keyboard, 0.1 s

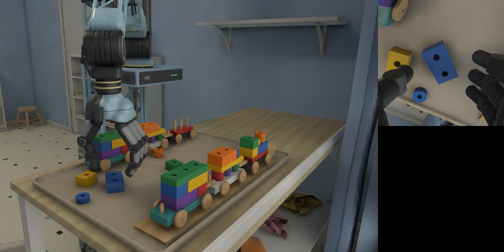R -184 282 683, 2 100 0, 99 -2 -16, 82, tips 0 -54 176, 30 53 178, 0 52 178, -30 52 178. Base. Camera 357, 1 26 97, 100 -2 0

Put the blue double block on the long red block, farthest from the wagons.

> f3 s1 q8
